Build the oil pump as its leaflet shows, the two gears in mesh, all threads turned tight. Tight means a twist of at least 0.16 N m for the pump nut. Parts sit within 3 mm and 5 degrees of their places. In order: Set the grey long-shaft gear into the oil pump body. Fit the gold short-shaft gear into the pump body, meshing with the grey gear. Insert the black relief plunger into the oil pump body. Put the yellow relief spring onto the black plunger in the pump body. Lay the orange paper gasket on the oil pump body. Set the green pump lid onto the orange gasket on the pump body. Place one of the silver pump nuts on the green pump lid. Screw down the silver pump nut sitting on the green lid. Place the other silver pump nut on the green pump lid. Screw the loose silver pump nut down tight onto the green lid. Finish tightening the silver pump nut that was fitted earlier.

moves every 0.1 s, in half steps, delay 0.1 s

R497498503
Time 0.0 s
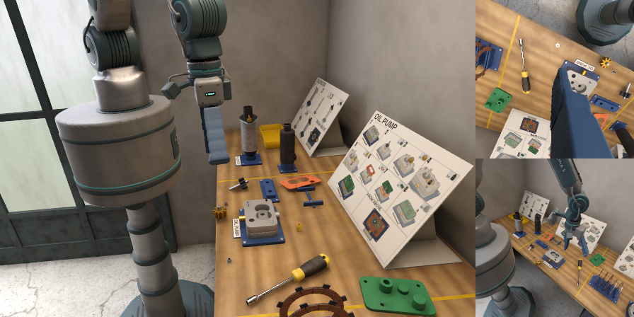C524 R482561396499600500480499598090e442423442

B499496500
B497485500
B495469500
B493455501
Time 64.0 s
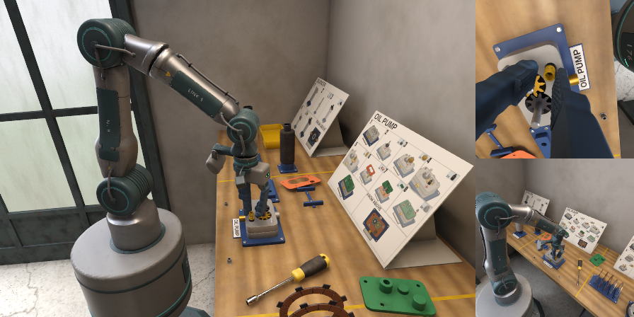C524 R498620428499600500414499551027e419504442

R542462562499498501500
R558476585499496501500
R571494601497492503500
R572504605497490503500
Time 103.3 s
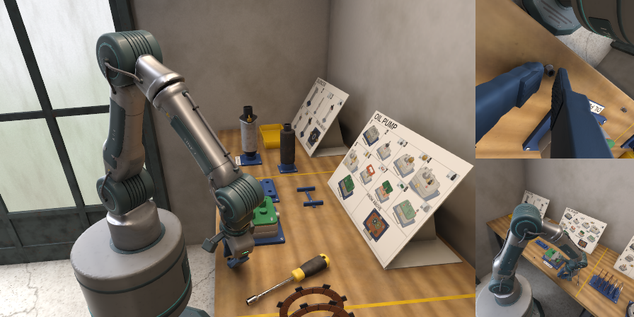C524 R483637402484591537463459583016e440512420

R497504503
R497504503
R496504504
R497502506
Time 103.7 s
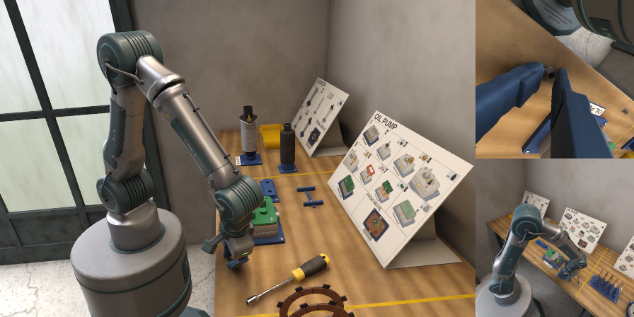C524 R483638402484591537463460583016e440512419

R497502506
R497504503
R497504503
R497504503
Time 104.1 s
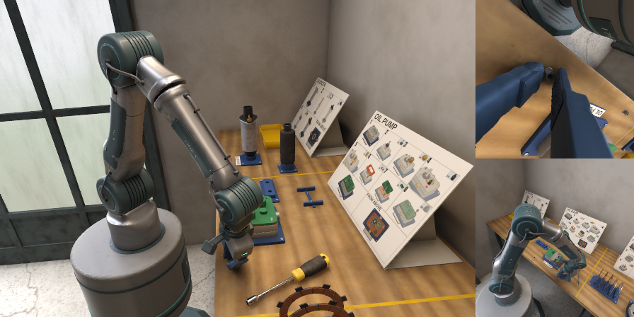C524 R483639403484591537463460583015e441512419

R499498501
hold
hold
hold
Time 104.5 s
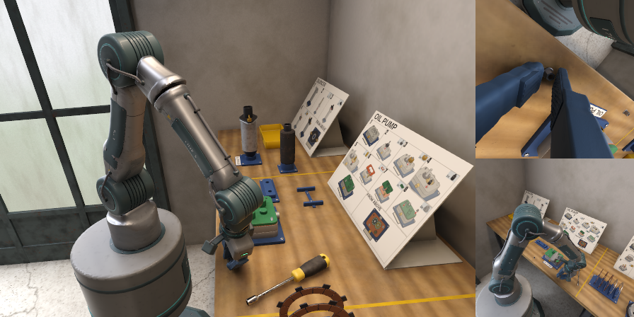C524 R483639403484591537463460583016e441512419

hold
hold
R497504500500502500494
R499508499
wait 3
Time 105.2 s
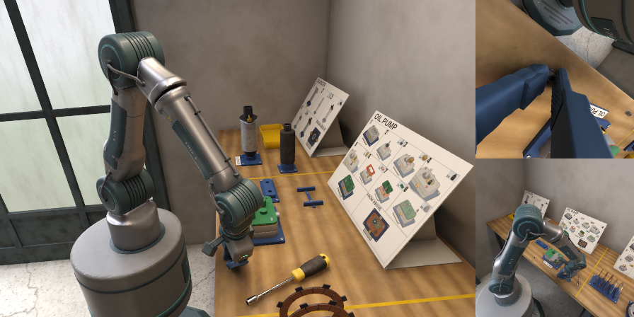C524 R483640402484591537463460584010e441513419

R499502501500500500497
hold
hold
hold
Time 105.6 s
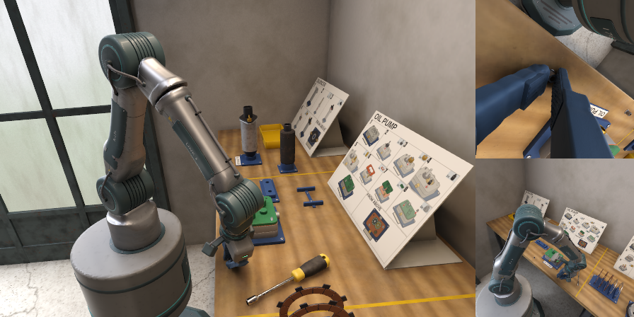C524 R483640402483591537464459584009e441513418

R500488503500496497500
R505474506501492499500
R521454516500482500500
R537440528500470500500
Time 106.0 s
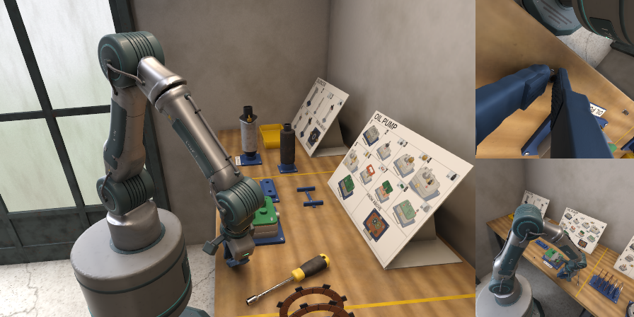C524 R484637403482591537460459582008e441512420

R557430543501452501500
R569430550503440503500
R576442557503438503500
R573456560501446501500
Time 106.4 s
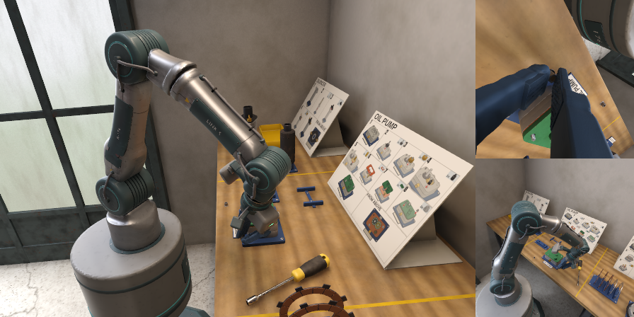C524 R497624411470591529436458564008e446513427

R565476557501462501500
R552492550501478501500
R536504538501490501500
R522508526
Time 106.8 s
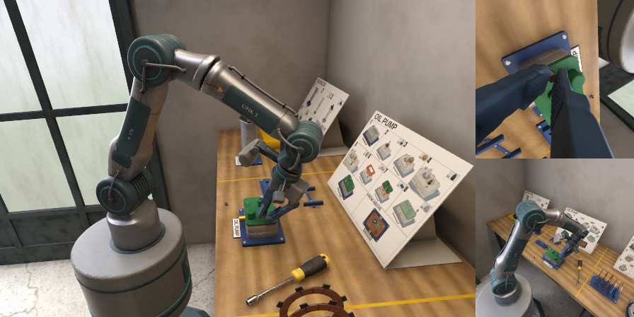C524 R508620420462590521423457547008e453515430

R511504514
hold
R499498501
hold
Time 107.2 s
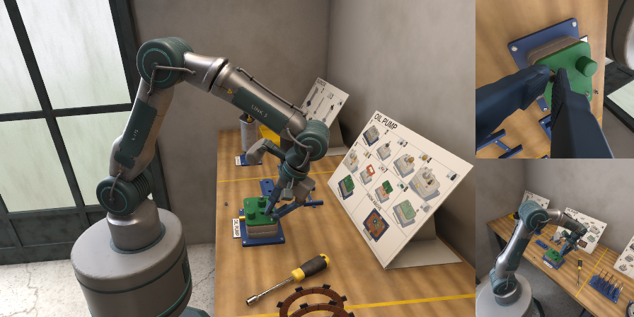C524 R512622424462590521423456546008e456517431

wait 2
R496502501
R496504501
R497504500
R499504501
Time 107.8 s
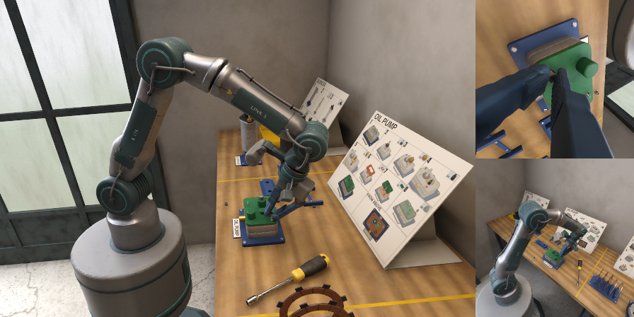C524 R512622424462590521423456546008e456517431

R499504501
R497504503
R499504501
R497504500
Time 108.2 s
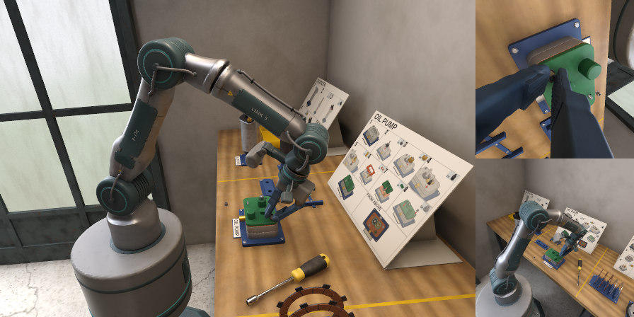C524 R512624424462590521423456546008e457517431

R496498501
hold
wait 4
R499498501500516500500
R500498503500532500500
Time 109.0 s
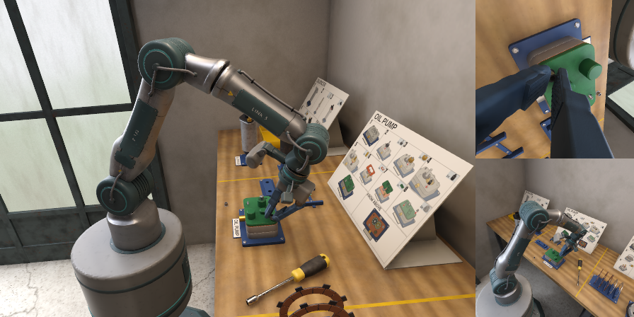C524 R512624424462590522423456546007e457517431

R500498503501542499500
R500498503499542499500
R501498501500542500500
R501498501500542500500
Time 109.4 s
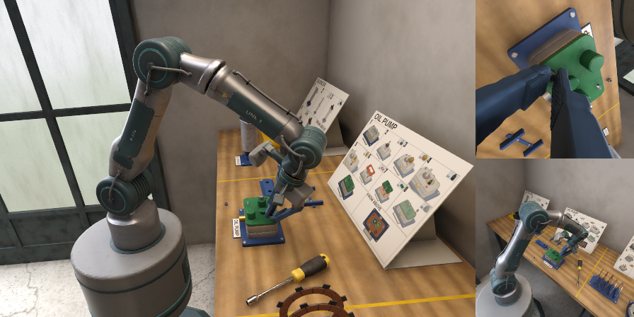C524 R512624424470590531438457566007e454516429

R501498501500542500500
R501498501500538500507
R500498500500524500500
hold
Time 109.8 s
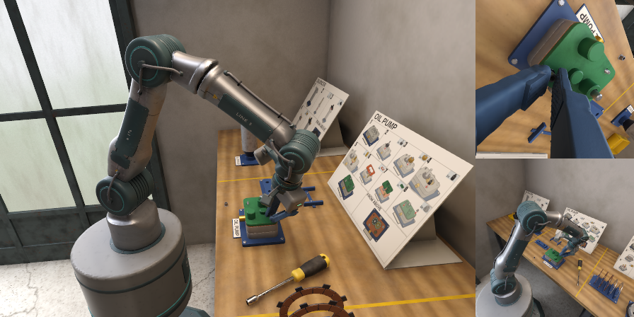C524 R513624424479590539459456580007e451515428

hold
hold
R499496501
R497496503496500498500
R494496500487498493500
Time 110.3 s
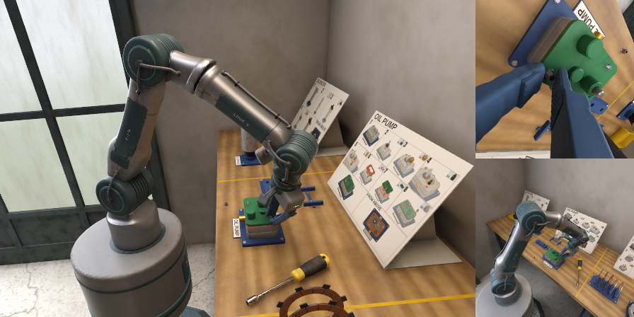C524 R513624424480590538460457581014e450514428

R489498497479498487503
R485500495474496484500
R485502495472496485504
R487502495472496485500
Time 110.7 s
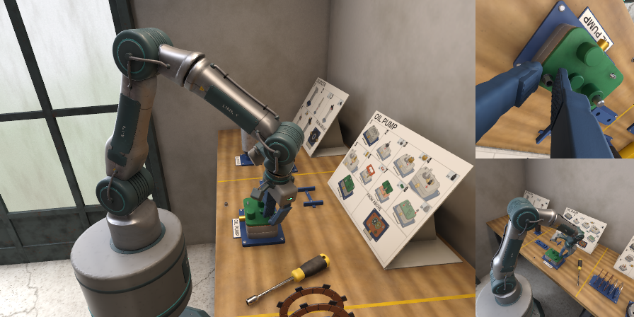C524 R511624423488597523455475585018e442510433

R489500494472498485500
R489500494471496484500
R487500493472496485500
R495500491482498490500
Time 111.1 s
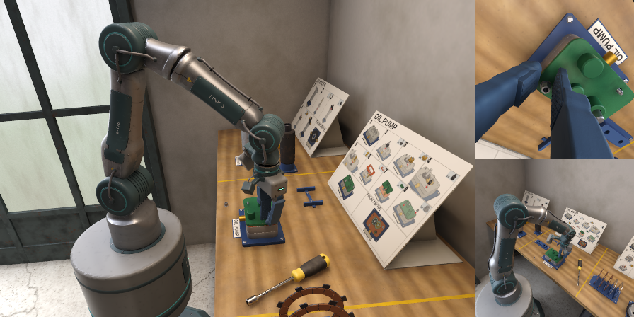C524 R509625422497600505451494587018e435508437

R503498489
R517498498
R528498506
R538498514
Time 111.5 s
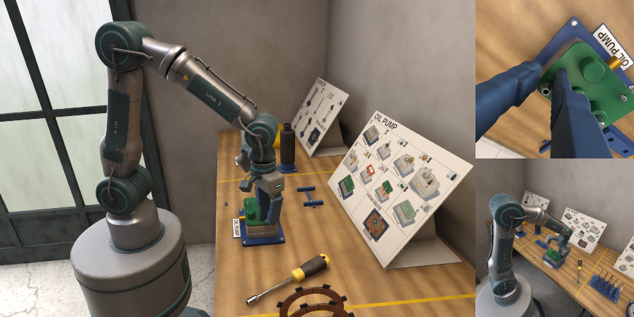C524 R511625422500600500450500587018e434507438

R536498512
R522498512
R504496507
R475496491
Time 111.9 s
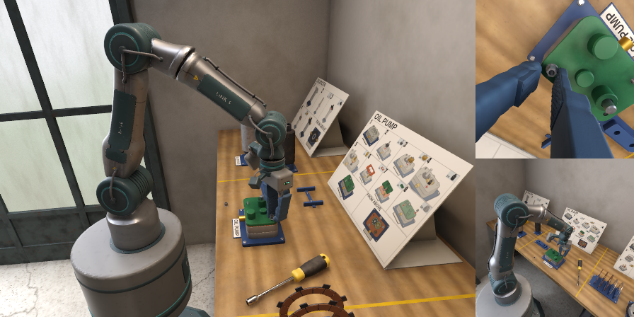C524 R515625425500600500451500587018e437508439

R451498477
R461496473
R489498483
R516498499
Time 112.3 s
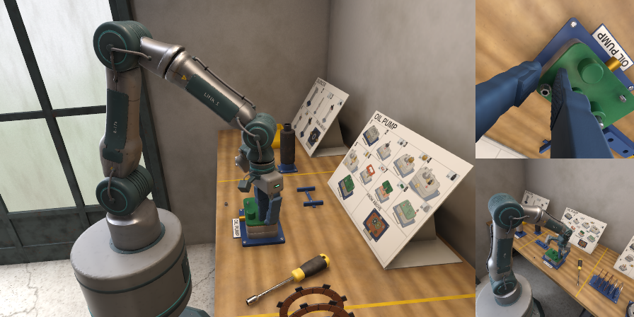C524 R509625421501600500451500587018e432507439

R529498508
R539498512
R536498512
R525498506
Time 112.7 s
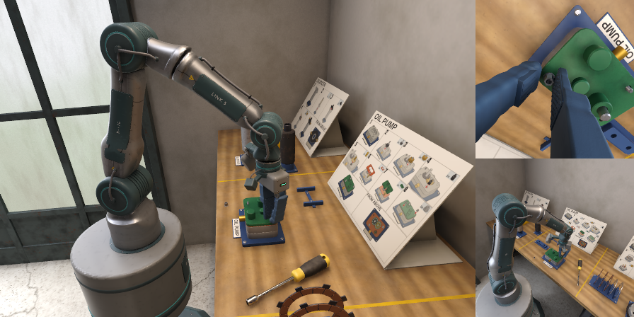C524 R514625424499600500451499587018e436508439

R514496500
R507496496
hold
hold
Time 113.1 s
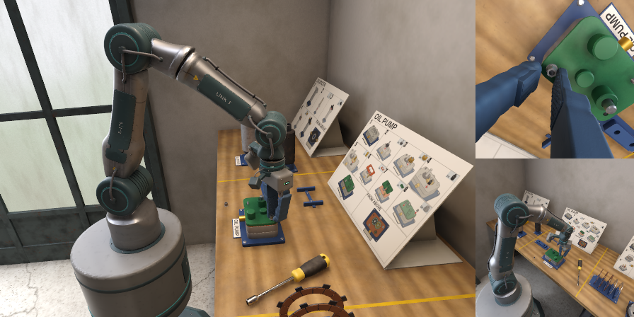C524 R515625424499600500451499587018e437508439

hold
R503496500
R496496504
R473498492
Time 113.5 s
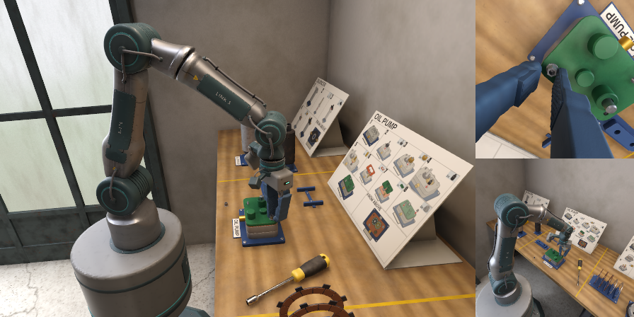C524 R515625425500600500451500587018e437508439

R453498476
R463496472
R491498481
R516498499
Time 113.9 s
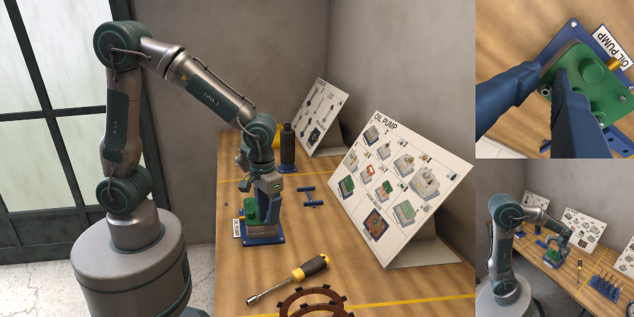C524 R509625421500600500451500587018e432507438

R529498508
R541498514
R538498514
R524498513
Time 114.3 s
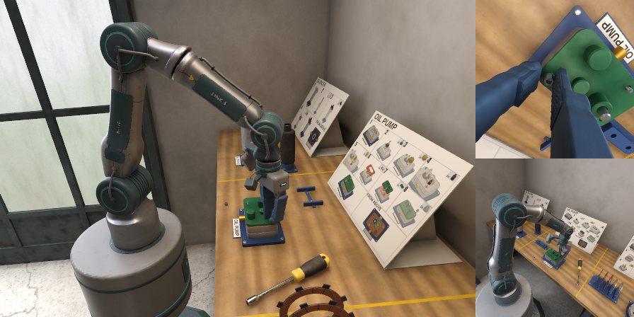C524 R514625424499600500451499587018e437508439

R504496507
R475496491
R454498477
R463498475
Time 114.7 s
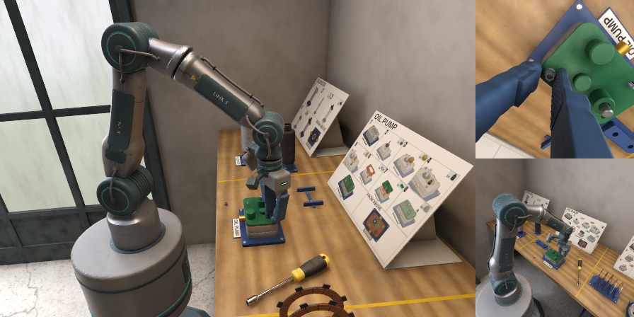C524 R512625423500600500451500587018e435508439

R489498483
R516498499
R529498508
R539498512
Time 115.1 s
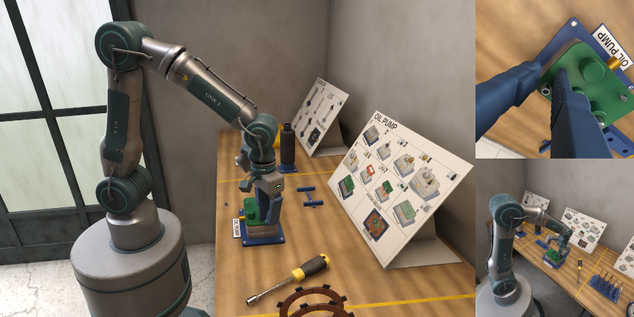C524 R510625422500600500450500587018e433507438

R538498514
R524496513
R504496507
R475496491
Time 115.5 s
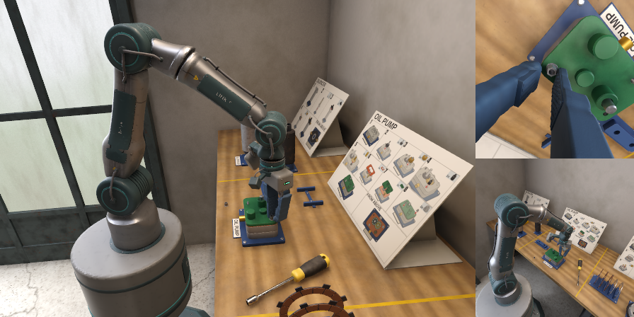C524 R515625425500600500451500587018e437508439

R453498476
R463496475
R489498483
R516498499
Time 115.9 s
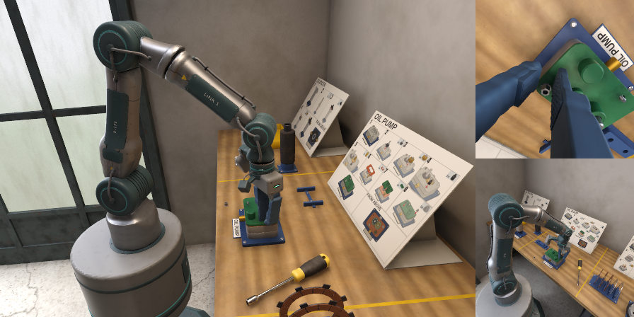C524 R508625421500600500451500587018e432507438

R531498509
R541498514
R538498514
R522498512
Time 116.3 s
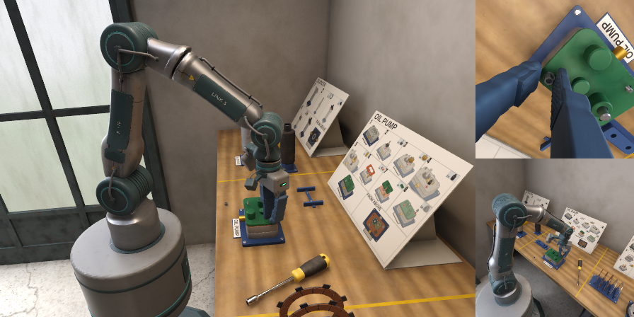C524 R514625424499600500451499587018e436508439

R504496507
R476496492
R454498477
R463498475
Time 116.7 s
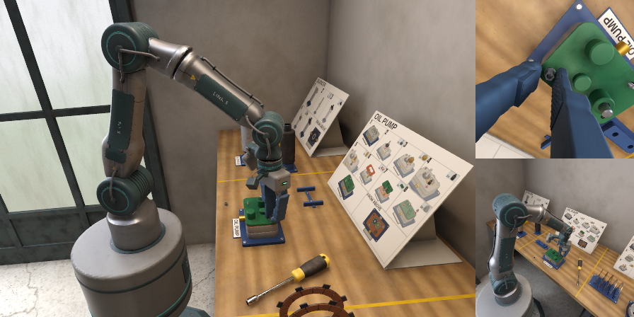C524 R511625423500600500451500587018e433507439

R488498481
R503498492
hold
hold
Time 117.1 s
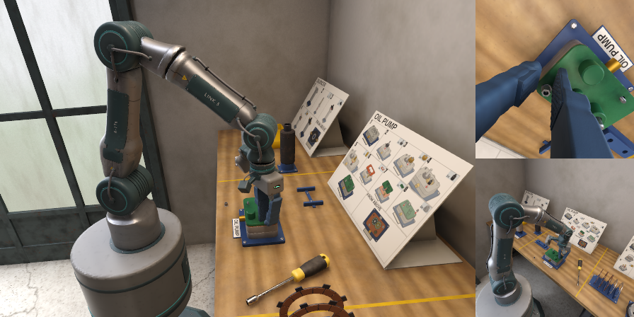C524 R509625421500600500450500587018e432507438

R517498503
R529498511
R541498514
R538498514
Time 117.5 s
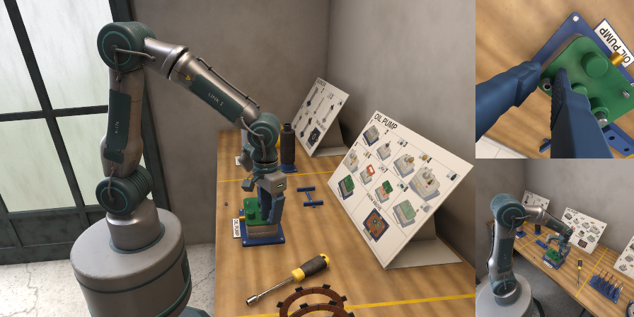C524 R512625423499600500450499587018e435508438

R524496513
R504496507
R475496491
R453498476
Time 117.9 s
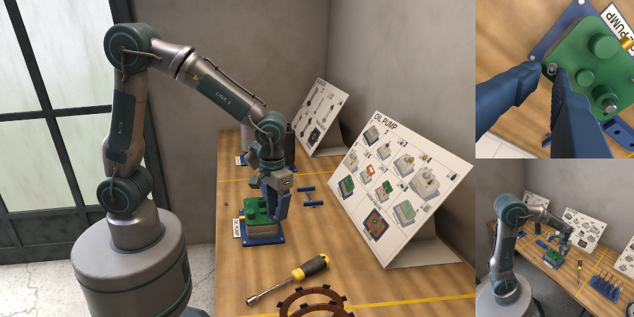C524 R515625424500600500451500587018e437508439

R463496475
R491498484
R516498499
R531498509
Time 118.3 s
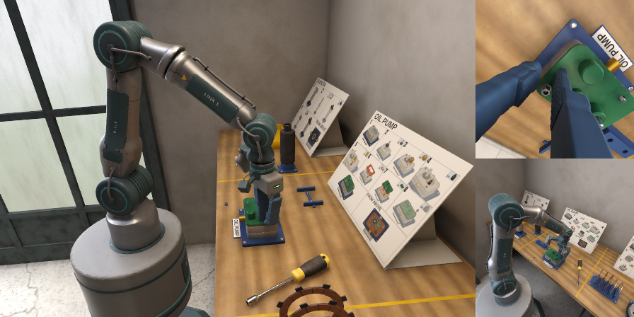C524 R509625421500600500451500587018e433507438

R538498514
R538498514
R522498512
R505496509
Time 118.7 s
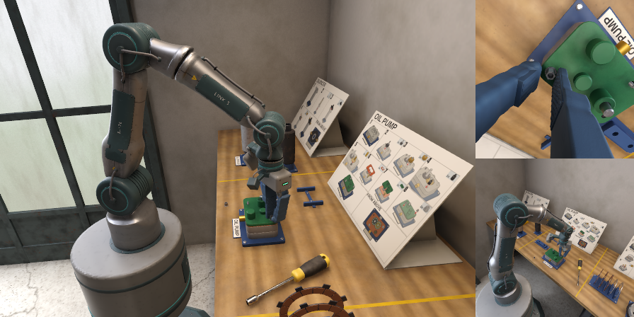C524 R515625425499600500451499587018e437508439

R476496492
R454498477
R461498473
R489498483
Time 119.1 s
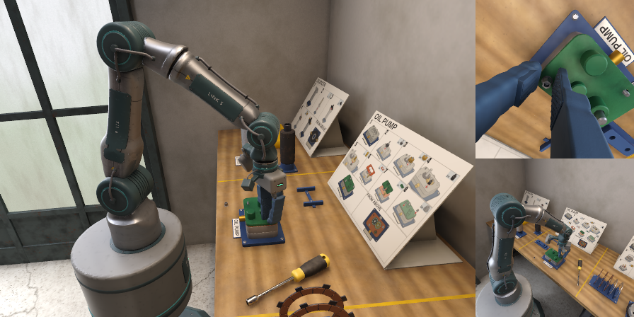C524 R509625421501600500451500587018e432507439

R516498499
R531498509
R541498514
R539498515
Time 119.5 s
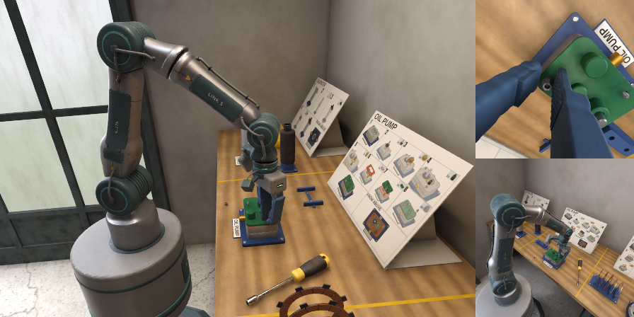C524 R512625423499600500450499587018e435508438

R526496513
R507496510
R476498492
R454498477
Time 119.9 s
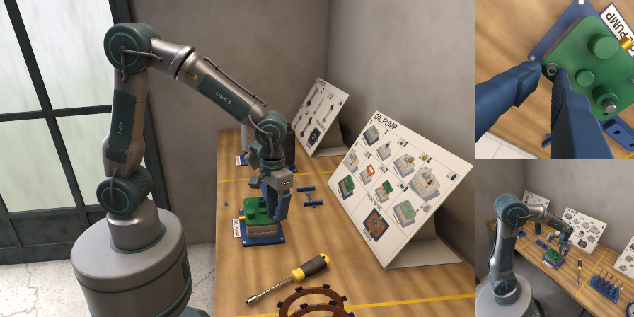C524 R514625424500600500451500587018e435508439

R461496473
R489496483
R516498499
R528500512
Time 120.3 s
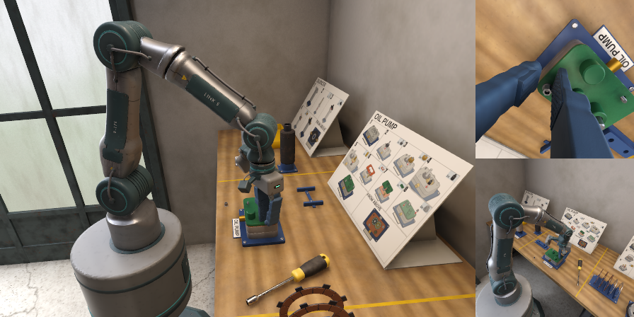C524 R509625421500600500451500587018e433507438

R540498520
R550498524
R535502522
R511500514
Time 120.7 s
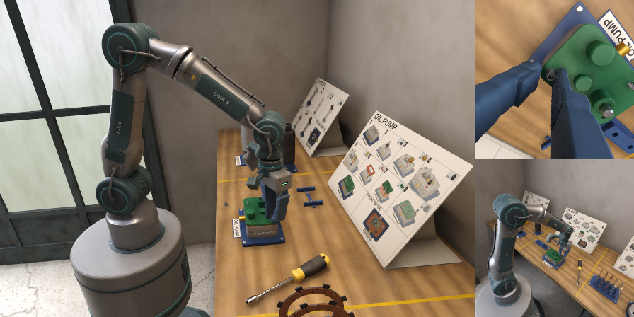C524 R515625424499600500451500587018e437508439

hold
hold
R496500504
hold
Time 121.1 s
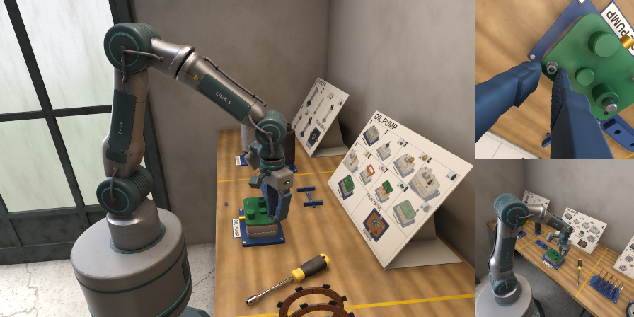C524 R515625425500600500451500587018e437508439

hold
R499496501
hold
R499496501
R499496501
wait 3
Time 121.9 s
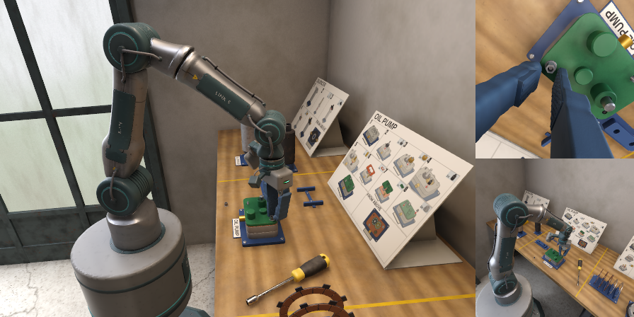C524 R515625425500600500451500587018e436508439

R497480503500500500497
R493460507503498500500
R478446523506496503500
R459448547511494506500
R440460576517490512500
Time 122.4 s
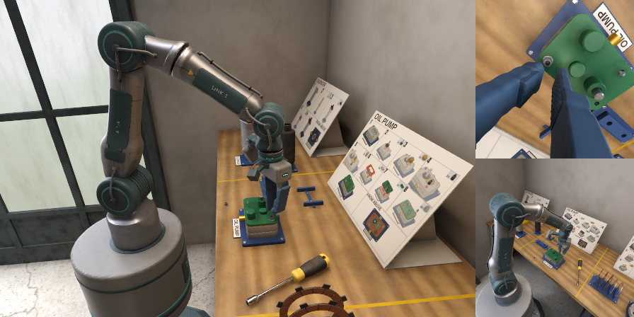C524 R514619427500600502450498586015e432507440

R422476595522486515500
R415502605526484519500
R415522605528484521500
R422544595526484519500
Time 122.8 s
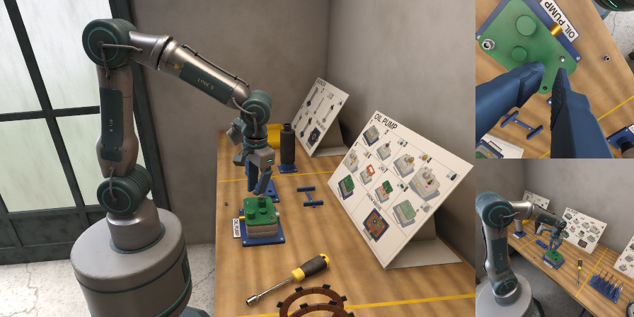C524 R500614444490598515443482581015e423505443

R431556584524486519500
R443558568519490515500
R455554551512492510500
R468544533508496506500
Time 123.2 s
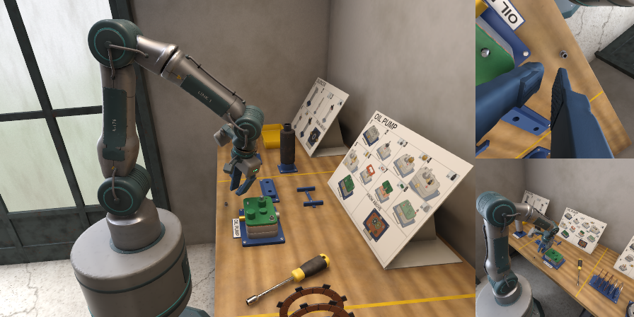C524 R485625463475593529439462570015e428506444

R480530522
R488516511
hold
hold
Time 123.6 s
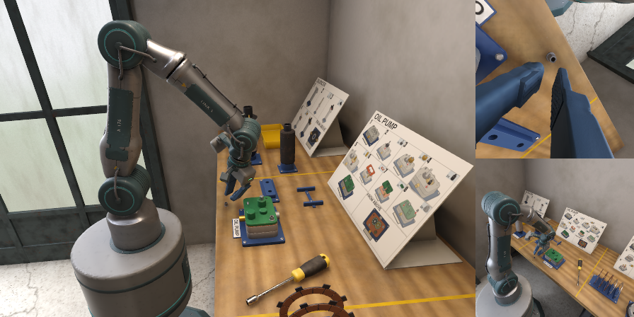C524 R482631467473591531439459568015e430506445

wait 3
R499498499
R499500499
hold
hold
